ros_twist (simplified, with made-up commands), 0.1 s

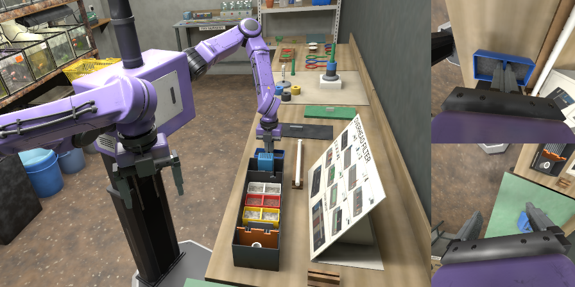R 401 -310 379, 0 0 -100, 64 76 0, 94. L 345 325 72, 0 0 -100, 96 28 0, 5. Base. Camera 812 -617 791, -52 67 -53, 82 56 -10

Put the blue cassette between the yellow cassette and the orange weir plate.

right_twist: {linear: {x: 0.000, y: 0.000, z: 0.000}, angular: {x: 0.00, y: 0.00, z: 0.00}}
right_gripper: {position: 0.094}
left_twist: {linear: {x: 0.015, y: -0.048, z: 0.228}, angular: {x: 0.00, y: 0.00, z: 0.00}}
left_gripper: {position: 0.000}
cmd_vel: {linear: {x: 0.000, y: 0.000}, angular: {z: 0.00}}
